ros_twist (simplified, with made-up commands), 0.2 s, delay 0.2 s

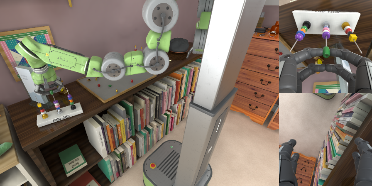R 252 -524 86, 0 -1 -100, 91 41 0, 126, tips 18 -74 147, 18 74 147, -18 74 147, -18 -74 147. L 472 545 152, 36 -10 -93, 26 97 0, 9, tips 18 14 131, 18 -12 130, -18 -7 128, -18 7 128. Base. Camera -303 665 549, 61 -57 -55, -69 -72 -3

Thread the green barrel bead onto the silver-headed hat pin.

right_twist: {linear: {x: 0.000, y: 0.000, z: 0.000}, angular: {x: 0.00, y: 0.00, z: 0.00}}
right_gripper: {position: 0.126}
right_thumb: {thumb_x: 0.000, thumb_y: 0.000, thumb_z: 0.000}
right_index: {index_x: 0.000, index_y: 0.000, index_z: 0.000}
right_middle: {middle_x: 0.000, middle_y: 0.000, middle_z: 0.000}
right_ring: {ring_x: 0.000, ring_y: 0.000, ring_z: 0.000}
left_twist: {linear: {x: 0.000, y: 0.000, z: -0.075}, angular: {x: 0.00, y: 0.00, z: 0.00}}
left_gripper: {position: 0.000}
left_thumb: {thumb_x: 0.000, thumb_y: 0.000, thumb_z: 0.000}
left_index: {index_x: 0.000, index_y: 0.000, index_z: 0.000}
left_middle: {middle_x: 0.000, middle_y: 0.000, middle_z: 0.000}
left_ring: {ring_x: 0.000, ring_y: 0.000, ring_z: 0.000}
cmd_vel: {linear: {x: 0.000, y: 0.000}, angular: {z: 0.00}}
